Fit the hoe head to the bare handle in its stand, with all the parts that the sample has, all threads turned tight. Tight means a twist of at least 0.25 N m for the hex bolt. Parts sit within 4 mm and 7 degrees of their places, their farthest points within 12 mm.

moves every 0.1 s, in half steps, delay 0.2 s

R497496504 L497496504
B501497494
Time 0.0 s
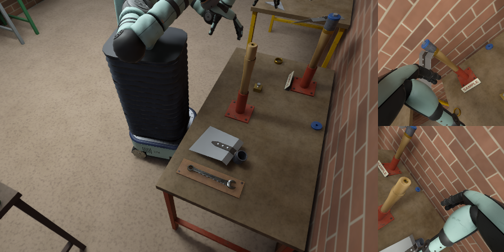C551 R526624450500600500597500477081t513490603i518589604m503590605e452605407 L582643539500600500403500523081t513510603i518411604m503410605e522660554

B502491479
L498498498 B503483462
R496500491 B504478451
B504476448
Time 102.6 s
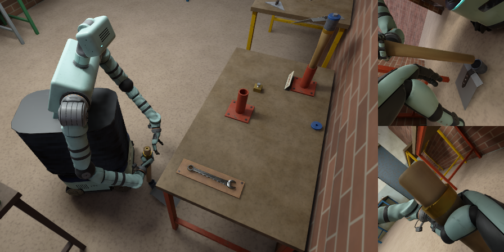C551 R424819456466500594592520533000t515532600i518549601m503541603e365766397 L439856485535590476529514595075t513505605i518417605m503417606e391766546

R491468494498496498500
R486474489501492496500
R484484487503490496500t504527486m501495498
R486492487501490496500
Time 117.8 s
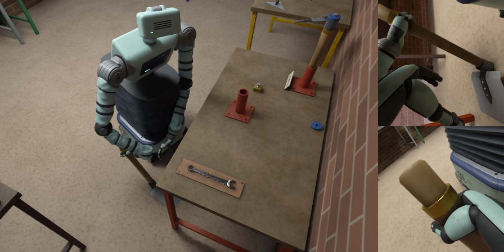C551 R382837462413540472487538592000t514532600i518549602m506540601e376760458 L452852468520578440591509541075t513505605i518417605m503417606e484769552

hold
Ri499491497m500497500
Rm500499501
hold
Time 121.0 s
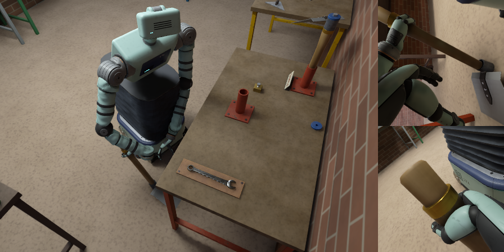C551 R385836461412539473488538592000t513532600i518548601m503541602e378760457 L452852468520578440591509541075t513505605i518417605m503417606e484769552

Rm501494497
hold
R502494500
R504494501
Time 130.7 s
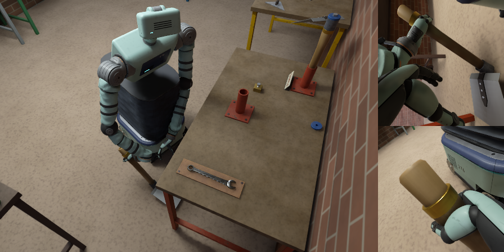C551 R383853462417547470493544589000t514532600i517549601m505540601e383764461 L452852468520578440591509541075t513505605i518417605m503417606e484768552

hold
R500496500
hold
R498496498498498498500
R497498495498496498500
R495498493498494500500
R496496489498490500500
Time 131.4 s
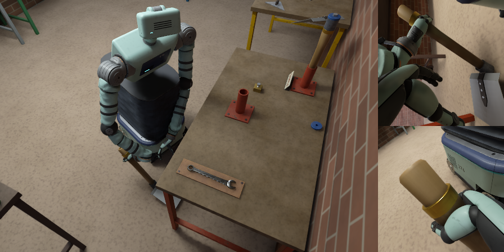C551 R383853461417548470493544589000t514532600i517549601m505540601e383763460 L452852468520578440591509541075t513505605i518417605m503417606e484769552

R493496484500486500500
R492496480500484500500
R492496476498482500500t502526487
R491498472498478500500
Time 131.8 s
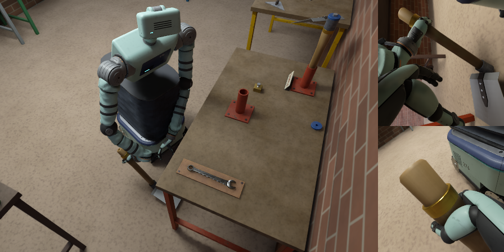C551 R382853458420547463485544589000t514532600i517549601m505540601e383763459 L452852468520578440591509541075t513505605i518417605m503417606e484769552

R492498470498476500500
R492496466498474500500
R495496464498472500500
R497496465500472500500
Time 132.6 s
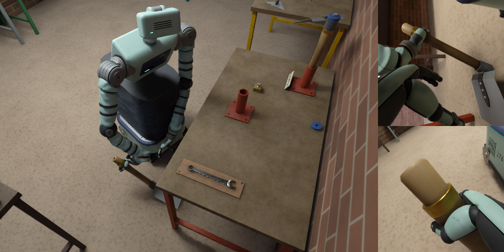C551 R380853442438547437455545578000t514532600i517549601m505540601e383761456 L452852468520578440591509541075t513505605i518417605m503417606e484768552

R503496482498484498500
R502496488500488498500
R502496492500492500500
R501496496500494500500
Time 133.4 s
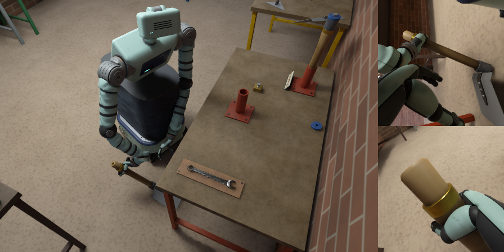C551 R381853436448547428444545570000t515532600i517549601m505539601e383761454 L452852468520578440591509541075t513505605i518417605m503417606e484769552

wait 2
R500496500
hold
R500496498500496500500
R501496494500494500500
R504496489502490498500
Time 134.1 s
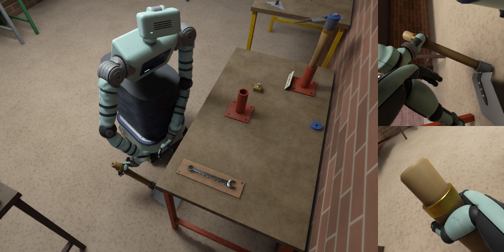C551 R381853436449547428444545569000t515532600i518549601m506540601e383761454 L452852468520578440591509541075t513505605i518417605m503417606e484769552

R505496483502486498500
R506496479500482500500
R509496475500480500500
R512494470500476500500
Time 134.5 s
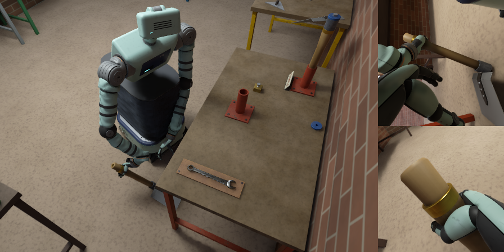C551 R382853432455547424438545564000t514532600i518549601m506540601e384760453 L452852468520578440591509541075t513505605i518417605m503417606e484769552

R513494466500472498500
R514494468502472498500
R516494471502474500500
R518494473500476500500
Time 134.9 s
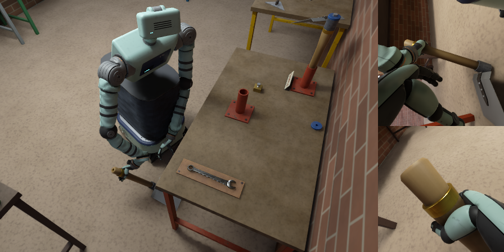C551 R385853425470546416427545551000t514533600i518549601m506540601e384759451 L452852468520578440591509541075t513505605i518417605m503417606e484769552

R519496475500478498500
R516496481502480498500
R513496486502484498500
R510496490502488500500
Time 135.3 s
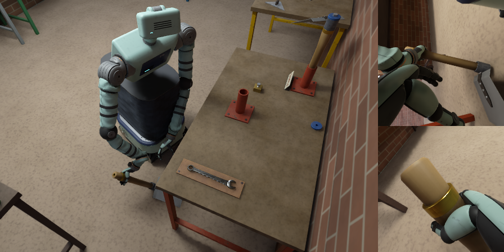C551 R389852418485546412419545538000t514533600i518549601m506540601e385759450 L452852468520578440591509541075t513505605i518417605m503417606e484768552

R507496495502492500500
R504496499
Rt500527486i500492498m499493497
hold
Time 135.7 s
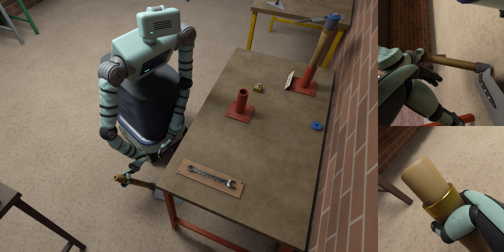C551 R391852416491546412417545532000t515533600i518549601m506540601e386758449 L452852468520578440591509541075t513505605i518417605m503417606e484769552

Rm499494498
Rm501498500
hold
hold
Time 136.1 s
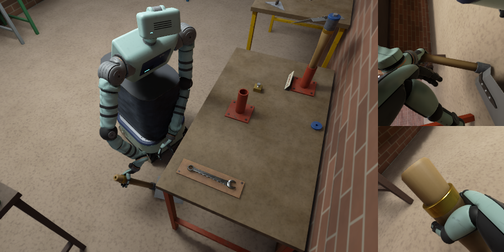C551 R391852416491546412416545531000t514533600i518549602m502541602e386758449 L452852468520578440591509541075t513505605i518417605m503417606e484769552

R500496500t500526486m501494497 L502496502503500496500
R500496500502498500500 L502498502505500493500
R502496498502496500500 L500498502507500493500
R505496497502496500500 L503500505507500493500
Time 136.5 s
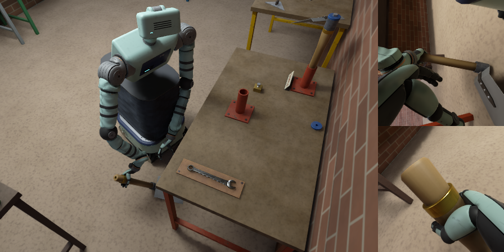C551 R392852416492546412416545531000t514533600i518550602m503541602e386758449 L452852468522578442591505541075t513505605i518417605m503417606e487768550

R507496493502492500500 L503500505505500493500e534486462
R510496492502488500500 L504500503507500493500
R514496489500486500500 L506500503507500493500
R519496485502482500500t500525487 L505500505508500491500
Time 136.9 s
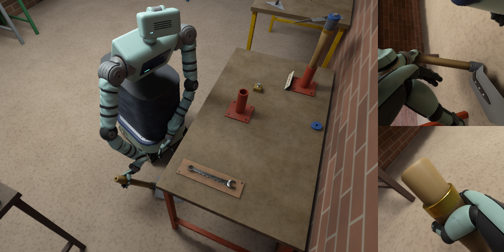C551 R393852414497546411415545527000t514533600i518550602m503541602e386758448 L453853469526580446591498542075t513505605i518417605m503417606e495765542

R524496482502478500500 L503502505508502491500
R526496481500476500500 L503502505507502493500e503482466
R530496481502474500500 L501500504507500493500
R532496482502472500500 L504500503508500491500
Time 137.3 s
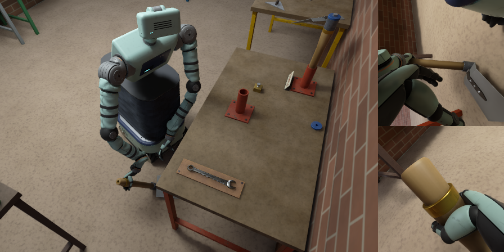C551 R398852410510545411412545513000t514533600i518550602m503541602e388757447 L454854470531581450591490541075t513505605i518417605m503417606e497762535

R534496482500472500500 L503500505507500493500
R536496483502472500500 L503498505507500495500e497486475
R535496487502472500500 L502498502505500497500
R533496488500474500500
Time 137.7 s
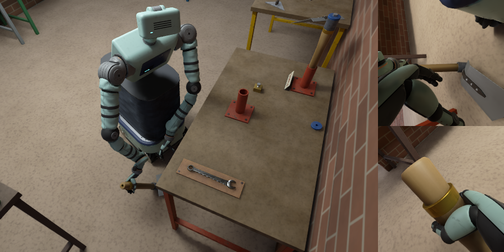C551 R405852406526545415411545497000t514533600i518550602m503541602e389757446 L455855471535582454590484540075t513505605i518417605m503417606e497760532

R530496494500476502500
R525498497502480502500t499525488m502493497
R521498498502484500500
R516498499502488500500
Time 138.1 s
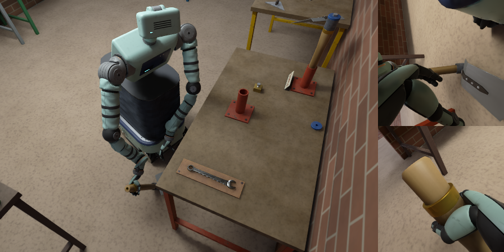C551 R413852404541545421413545481000t514533600i518550602m503541602e391756444 L455855471536582456590482540075t513505605i518417605m503417606e497758529

R512498500500490502500t499526487m498492496
R508498502
R504496503500496502500
R502498502
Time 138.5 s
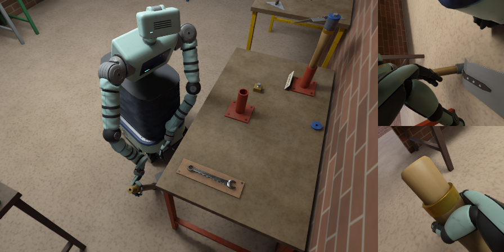C551 R416852403548546425415546474000t513532600i519549602m506540602e392755444 L455855471536582456590482540075t513505605i518417605m503417606e497758529

hold
hold
R499496504
hold
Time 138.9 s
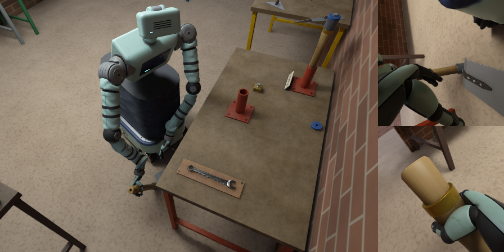C551 R417852403548546425415546473000t513533600i519549602m506540602e392755443 L455855471536582456590482540075t513505605i518417605m503417606e497758529

hold
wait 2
R497496504499502504500
R497494506499506504500
R497494507499508504500
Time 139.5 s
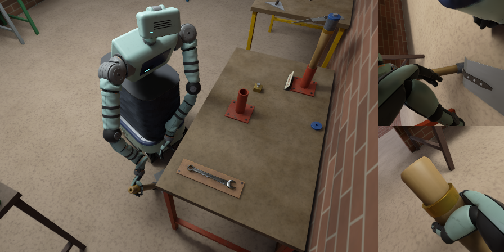C551 R416852403548546425415546473000t513533600i519549602m506540602e392756444 L455855471536582456590482540075t513505605i518417605m503417606e497758529

R494492509499510506500t501526487m498492495
R491490513500516508500e512506500
R491490515498522510500e515508505
R488488520498524510500i499490497m499493497
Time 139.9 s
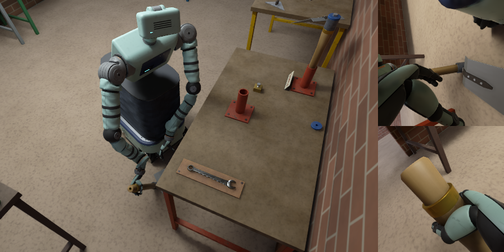C551 R415852404543546422413544478000t513533600i519550602m506540601e392756444 L455855471536582456590482540075t513505605i518417605m503417606e497758529

R484484528496528509500
R483480533492532509500
R482478539492534509500
R482480541492534509500
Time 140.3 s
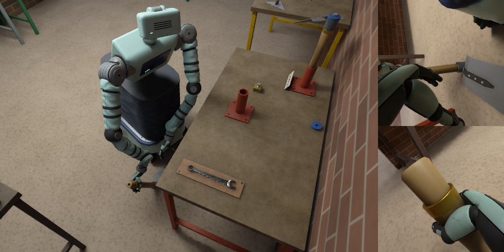C551 R411850409522546414407538497000t512533600i518549602m505540601e393758447 L455855471536582456590482540075t513505605i518417605m503417606e497758529

R482482539495534507500
R483484537497534506500t503526488
R483486533497532506500
R484488528499528504500
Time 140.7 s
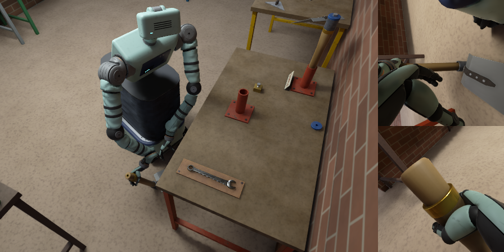C551 R406847418497541409407533518000t512533600i518549602m505540602e394762453 L455855471536582456590482540075t513505605i518417605m503417606e497758529

R486490522500526502500
R488492518502520500500t504526487m499493497
R491492517502514500500
R494494511502510500500
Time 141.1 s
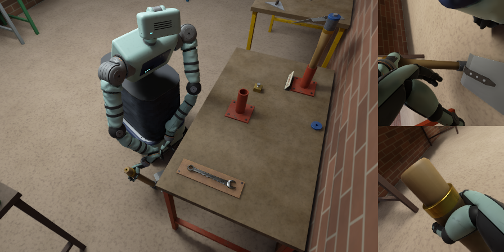C551 R402845424477538410412532536000t512532600i518549602m505540602e395764456 L455855471536582456590482540075t513505605i518417605m503417606e497758529

R497494507502506500500i499491497m498491495
R499494506502504498500
R499494504
Rt504526487m499493497
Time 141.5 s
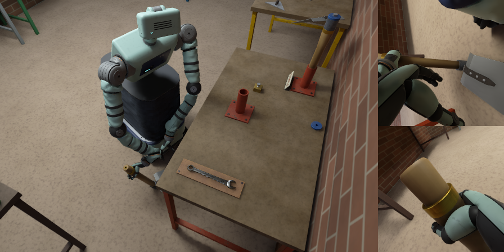C551 R401845426471538412415531542000t512532600i518549602m505540602e395764457 L455855471536582456590482540075t513505605i518417605m503417606e497758529

hold
hold
Rm498491495 L515506509498496500500
R498494500 L529516518498494500500
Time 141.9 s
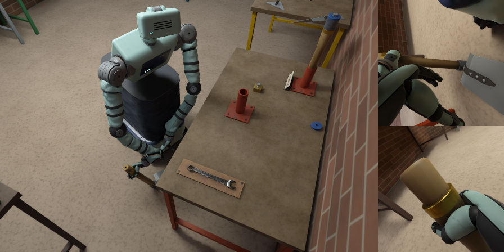C551 R401845426470538412415531542000t513532600i519549601m506540602e395764457 L455855471536582456590482540075t513505605i518417605m503417606e497758529

R496496499502500498500 L540524524500492500500
R494496499503498496500m499493497 L550528528500490500500
R494496499505498495500 L555528531500490500500
R493496497505498495500 L555526533500490500500
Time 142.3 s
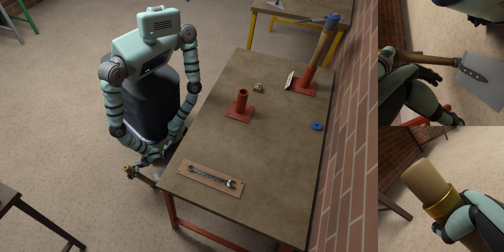C551 R400845426470538412415532542000t512532600i518549601m505540601e394764457 L462860475538582457588483545075t513505605i518417605m503417606e499762535

R493496497t504526487m498491495 L557524533500488498500
R493496497503498496500 L556520535498488500500
L556518537498488500500
Rm500494497 L555516539500488500500
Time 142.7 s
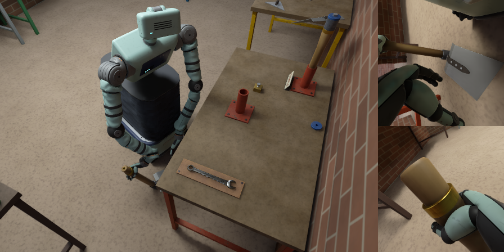C551 R399846425472540413415533542000t513532600i518549601m505540601e392763456 L475866482542582461584482552075t513505605i518417605m503417606e501765544

R500494502 L555512541500488500500
R500494502503500496500 L555510541500488500500
Rm498491495 L555510541500488500500
L555508541498488500500
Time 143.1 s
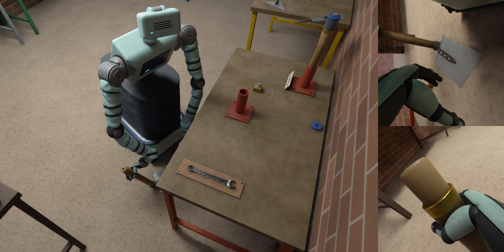C551 R399846424473540413415533542000t513532600i519549601m506540601e392763455 L487871491545582465578482559075t513505605i518417605m503417606e505766551

L550506538498490500500
Rt505526487m499494498 L544504535500490500500
L535502527500492498500
Rm500496499 L523498517500494498500
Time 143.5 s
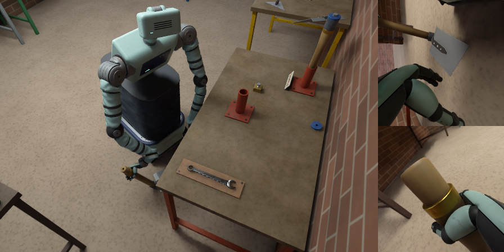C551 R398846424473541413415533542000t513532600i518549601m504539601e392763455 L498873499547582468574483565075t513505605i518417605m503417606e509766556

Rm502498500 L510498510
hold
Rm501494497
Rm501491495
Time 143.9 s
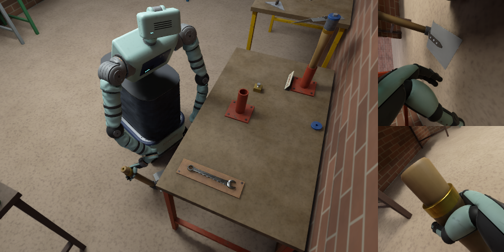C551 R399846424473541413415533542000t513532600i518549601m503542603e392763455 L504874503549582471570482569075t513505605i518417605m503417606e510766558

hold
Rm501495498
Rm502497500
L498494500
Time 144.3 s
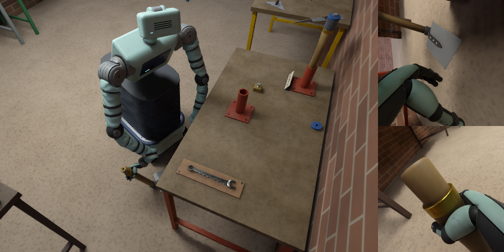C551 R398846424473541413415533542000t513532600i518549601m502541602e392763455 L503874503550582471570482569075t513505605i518417605m503417606e510766558

Rm501494497
Rt504526487m501491495
hold
Rm501494497
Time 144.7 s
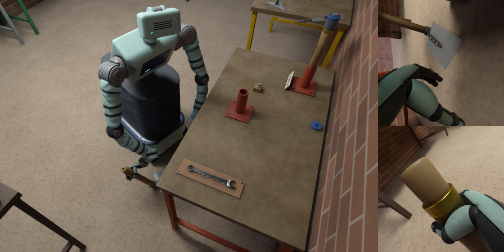C551 R398846424473541413415534542000t513533600i518549601m503541602e392763455 L503874503550582471571482569075t513505605i518417605m503417606e510766558

R502494502m502496498
R503494505 B500499500
R505494505 B500497500
R507494507m501493497 B500495500
R511494508 B499494500
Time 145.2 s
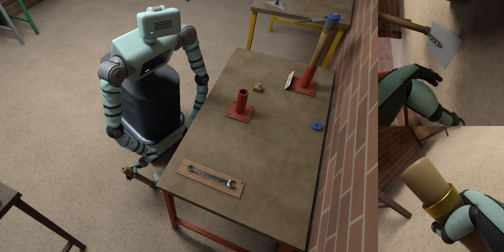C551 R399846425473541413415533542000t513533600i518549601m503541602e392763455 L503874503549582471571482569075t513505605i518417605m503417606e510766558

R512494511m500492496 B499492500
R514494513m499491495 B499491500
R516494513 B499490500
R519494516m501495498 B499489500
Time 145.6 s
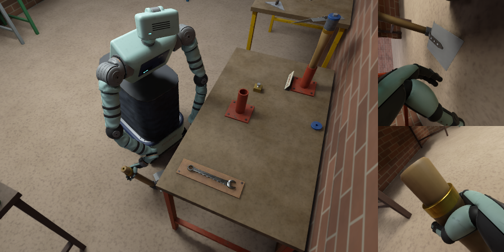C551 R399846425473541413416534542000t513533600i518549601m504540601e390764455 L501874501549582471571482569075t513505605i518417605m503417606e507766556

R521494516m501496499 B499488500
R521496516 B499487500
R521496518m500493497 B499486500
R522494521 B499485500
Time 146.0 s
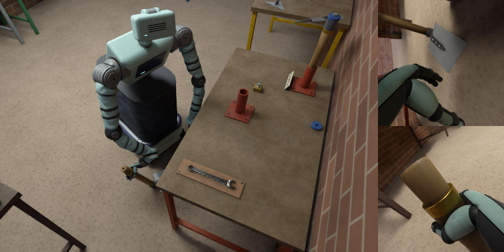C551 R399846425473541413415533542000t513533600i518549601m504541602e389765453 L497874498549582471571482569075t513505605i518417605m503417606e503766552

R524494521 B499484500
R525494519 B499484500
R525494519 B498484500
R526494521 B498484500
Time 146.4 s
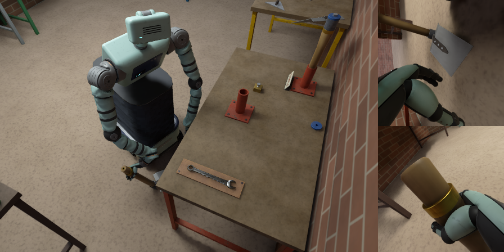C551 R399846425473541413416534542000t513533600i518549601m504540602e387766452 L491874493549582471571482569075t513505605i518417605m503417606e498766548

R524494521 B499484500
R524494521 B499484500
R524494521 B499485500
R523496519 B499485500
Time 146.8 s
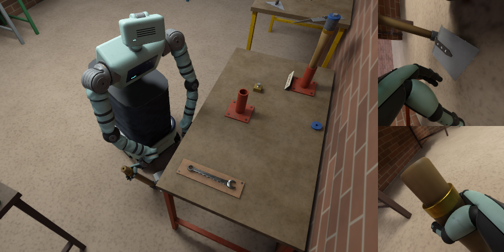C551 R399846424473541413416534542000t513533600i518549601m504540602e386767451 L486874489550582471570482569075t513505605i518417605m503417606e492766543

R523496519 B498486500
R521494518 B498487500
R519494518502500498500 B499488500
R518496514 B499488500
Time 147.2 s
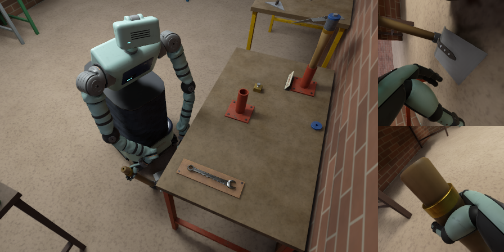C551 R399846424473541413416533542000t514533600i518549601m504540602e386767450 L481874485549582471570482569075t513505605i518417605m503417606e488766541

R518496514 B499489500
R516494513 B500491500
R512494511 B500493500
R509494508 B499494500
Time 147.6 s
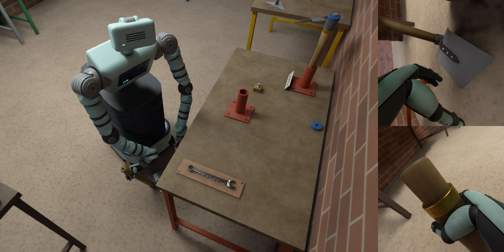C551 R398846425473541413416533542000t514533600i518549601m504540602e386767449 L476874482550582471570482569075t513505605i518417605m503417606e483766537

R507494507 B499495500
R505494507 B500496500
hold
hold
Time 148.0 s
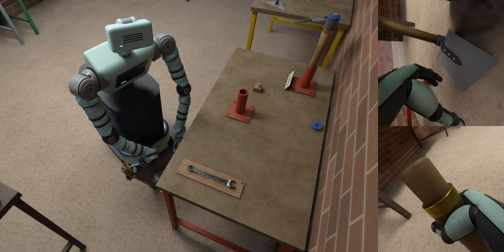C551 R398846425473541413416533542000t514532600i518549601m504540602e386767449 L474874480550582471570482569075t513505605i518417605m503417606e481766535

hold
R500494502500500498500 L513492509500494500500
Rm500492495 L529490516500486500500
L544490523500478500500
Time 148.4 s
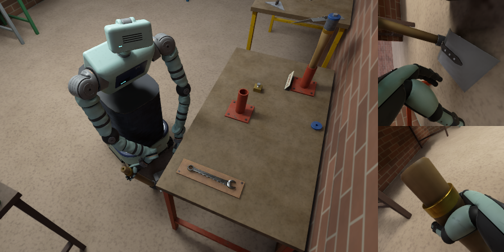C551 R398846424473541413416533542000t513533600i518549601m504540602e385767449 L474874480549582471571482569075t513505605i518417605m503417606e481766535

Rm500493496 L556488527500472500500
Rm500495498 L561488530498470500500
L561488532498470498500
L561488530500468498500
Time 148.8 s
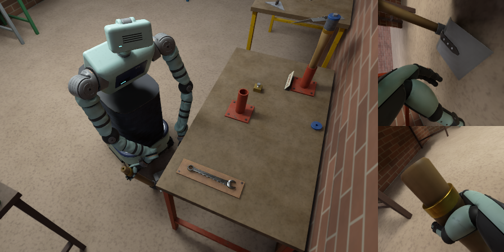C551 R398846425473540413415533542000t513533600i518549601m504539601e386767449 L486873486554582481556482581075t513505605i518417605m503417606e487765542

Rm502496499 L561488530500468500500
L561488530500470500500e522490512
L563488531500470500500
Rm501492496 L563488531500470500500
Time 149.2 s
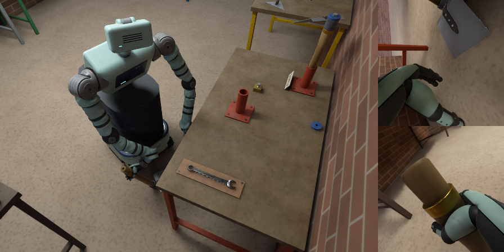C551 R398846425473540413415533541000t513533600i518549601m503541602e386767449 L500871494557582494535482592075t513505605i518417605m503417606e492763547

L559488530500470498500
L554488527500472498500
Rm502494498 L546490523500476500500
L537490517500484500500
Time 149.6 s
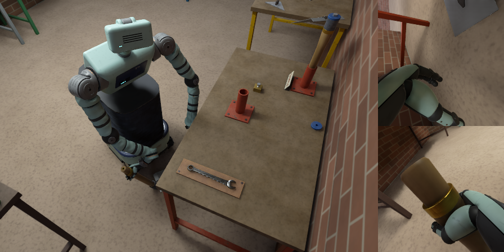C551 R398846425473540413415533542000t513533600i518549601m502540602e385768449 L513869501557582508513482597075t513505605i518417605m503417606e495761550

L524492513500490498500
Rm500492495 L511494506498494498500
hold
L498496500500500500500
